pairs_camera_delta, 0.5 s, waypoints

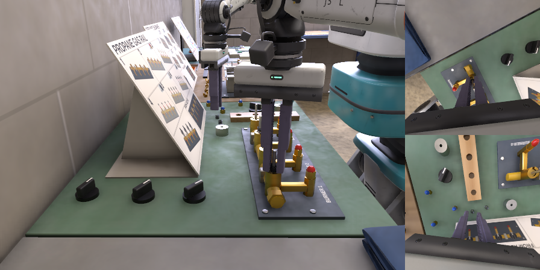R 41 -92 946, 3 93 37, -29 36 -88, 25. L 121 48 534, 4 93 38, -93 -10 34, 11. Base. Camera 316, -3 -93 -37

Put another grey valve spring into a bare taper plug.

R: position x=+3 y=+21 z=+8 rotation rx=+0.3 ry=+0.2 rz=+0.3 | L: position x=-3 y=-31 z=-3 grip=+14 | base forward=+0 left=+0 turn_left=+0.0
